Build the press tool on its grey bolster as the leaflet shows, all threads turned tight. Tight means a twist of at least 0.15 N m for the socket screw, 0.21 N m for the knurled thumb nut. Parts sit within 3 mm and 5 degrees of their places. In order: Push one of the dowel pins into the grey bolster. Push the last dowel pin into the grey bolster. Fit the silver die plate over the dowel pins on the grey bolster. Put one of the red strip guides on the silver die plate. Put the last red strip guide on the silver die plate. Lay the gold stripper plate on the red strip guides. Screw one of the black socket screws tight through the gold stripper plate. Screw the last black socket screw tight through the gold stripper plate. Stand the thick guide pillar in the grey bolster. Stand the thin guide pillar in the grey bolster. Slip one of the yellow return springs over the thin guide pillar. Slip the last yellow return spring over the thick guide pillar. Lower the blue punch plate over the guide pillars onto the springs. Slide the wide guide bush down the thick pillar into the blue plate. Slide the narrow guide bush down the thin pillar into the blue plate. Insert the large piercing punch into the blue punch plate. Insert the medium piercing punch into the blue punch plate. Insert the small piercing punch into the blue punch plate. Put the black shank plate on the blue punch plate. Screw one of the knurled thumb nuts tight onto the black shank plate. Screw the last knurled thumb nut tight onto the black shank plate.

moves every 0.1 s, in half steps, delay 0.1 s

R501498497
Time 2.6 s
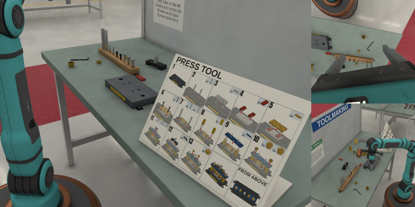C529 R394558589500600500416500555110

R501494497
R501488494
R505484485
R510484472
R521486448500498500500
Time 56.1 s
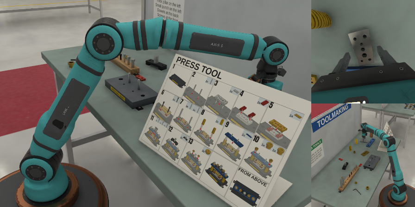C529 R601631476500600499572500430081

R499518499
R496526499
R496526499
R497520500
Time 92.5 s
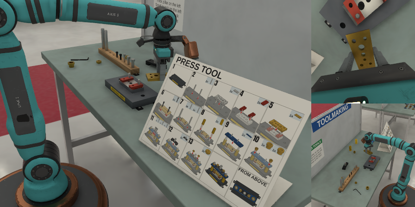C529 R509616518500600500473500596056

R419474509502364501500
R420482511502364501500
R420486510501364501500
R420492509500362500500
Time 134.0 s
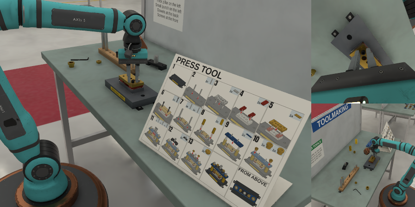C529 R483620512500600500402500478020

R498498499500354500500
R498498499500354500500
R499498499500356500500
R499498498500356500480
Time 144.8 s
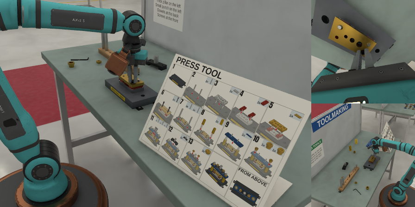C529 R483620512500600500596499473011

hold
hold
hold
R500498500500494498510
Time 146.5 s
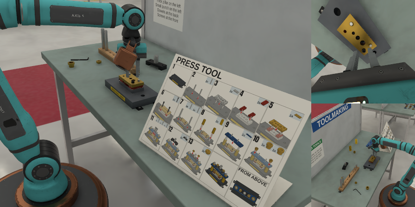C529 R482614514501600500599499512029

R471488603500392500500
R462492624501374502500
R458496639502366501500
R456498647502362501500
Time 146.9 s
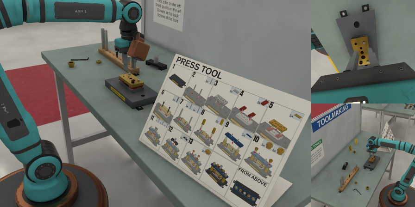C529 R478613530500600500576500565029

R454500651501362501500
R457502653501362502500
R455504654503362501500
R455506654502362502500
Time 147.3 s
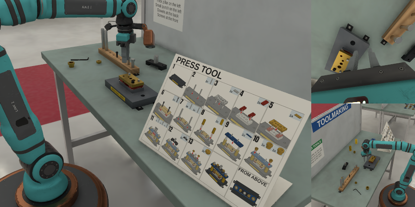C529 R471613554500600499510501600029

R454506652502362502500
R454508652502362500500
R456508653504362501500
R456510653503362502500
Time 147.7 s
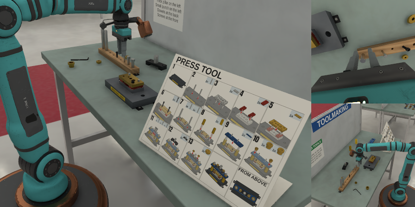C529 R464614579500600499438501578029

R455512651501362501500
R458514642501364502500
R461516629501372502500
R471520603502390501500
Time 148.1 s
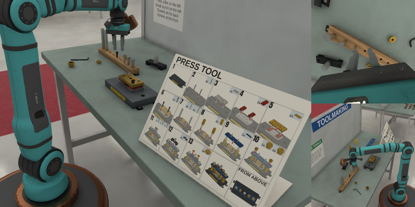C529 R458616602500600499401500514029

R478526579502414502500
R485530549502444502500
R492532527502470500500
R496530511502486501500
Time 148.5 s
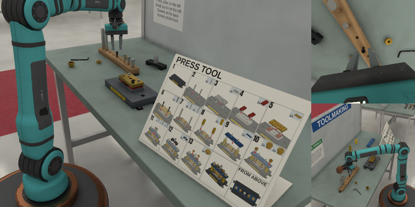C529 R454621615500600499405499469029

R499526504
R498518499
hold
hold
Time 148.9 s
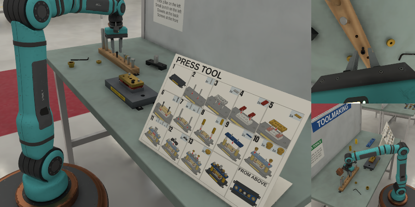C529 R454625616500600500406500465029

hold
R501498498
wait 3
R499496497500502500500
hold
hold
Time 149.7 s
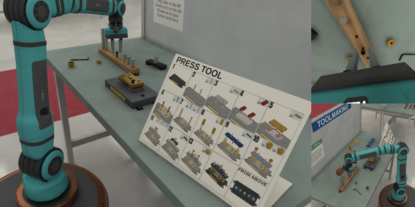C529 R454625616500600500406499465029

R501498498
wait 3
R499498497500500500471
hold
hold
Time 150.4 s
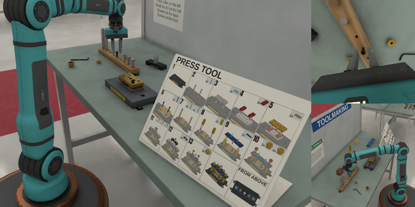C529 R454625616500600500406499466016

hold
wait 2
R501490498
R501482498
R501472498
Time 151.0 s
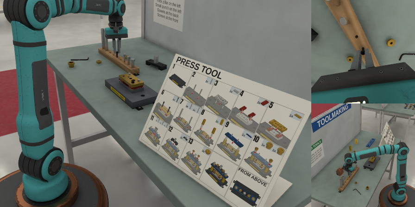C529 R454625616500600499406499466012

R499466497
R499460497
R499458496
R502456488500494500500
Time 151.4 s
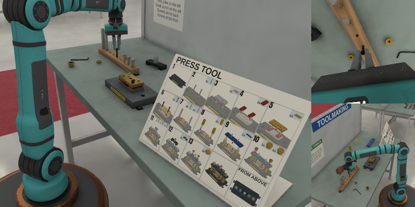C529 R454620616500600499406499466012

R505458474500486500500
R509462448500470500500
R514466422500456500500
R521470389500440500500
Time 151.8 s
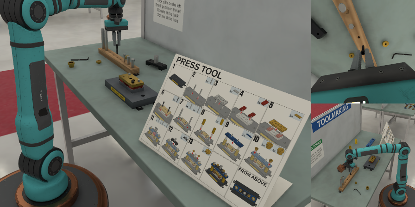C529 R455613611500600500410500457012

R527472363500430500500
R532472342500422500500
R533476332500420500500
R533478327499418499500
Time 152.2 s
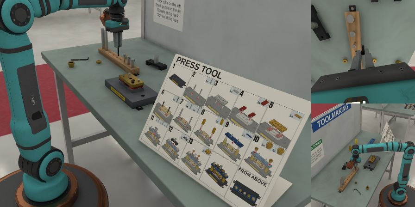C529 R459609590500600500433500426012

R532480327499418498500
R534480327499418498500
R534482326497418499500
R532486330497418499500
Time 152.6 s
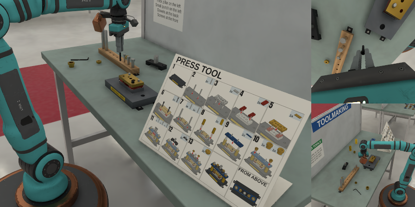C529 R465606562500600501473501404012

R531488337498420498500
R527492356498426498500
R523496380498436500500
R516502413498452500500
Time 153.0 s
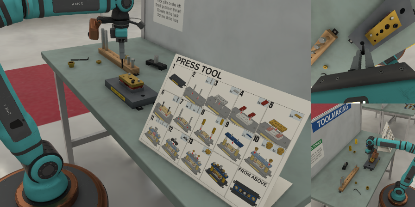C529 R470605538500600501516501401012

R510510443498468500500
R505516468
R501516484498492499500
R500512494
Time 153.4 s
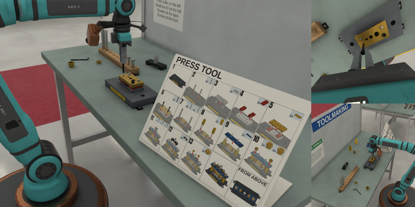C529 R471606529500600500534500406012

hold
hold
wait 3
R498500499
R498502499
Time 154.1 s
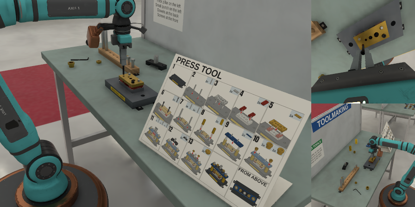C529 R472608528500600500534500406012

R498506499
R499510497
R499512497
R499512497
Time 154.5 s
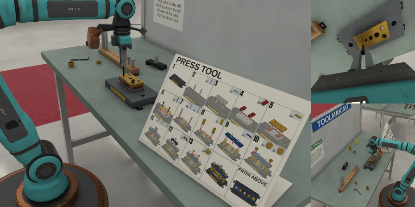C529 R471609528500600500534500406012

R498510499
R498510499
R500510500
R500510500
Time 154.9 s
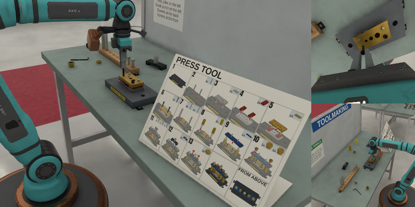C529 R471611528500600500534500406012

R499510497
R499512497
R499512497
R498514499
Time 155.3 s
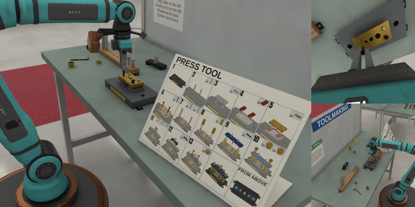C529 R472613528500600500534500406012

R498512499
R498512499
R498512499
R498512499
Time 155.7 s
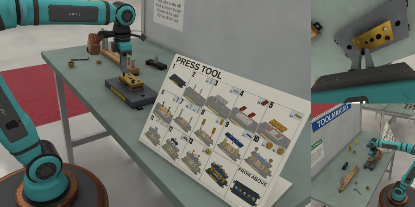C529 R472616528500600500534500406012

R498512499
R498512499
R498512499
R498510499
